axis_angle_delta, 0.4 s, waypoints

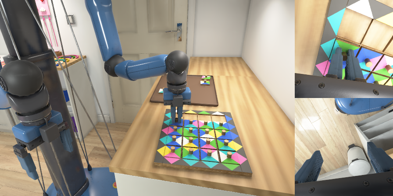R 258 -239 84, 0 0 -100, 0 100 0, 94. L 452 148 33, 0 0 -100, 89 46 1, 12. Base. Camera 672 -436 430, -46 77 -44, 87 48 -5

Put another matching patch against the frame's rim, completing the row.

right position: 0.0 0.0 0.0
left position: 0.0 0.0 -0.3; gripper: 3.3
base: 0.0 0.0 0.0
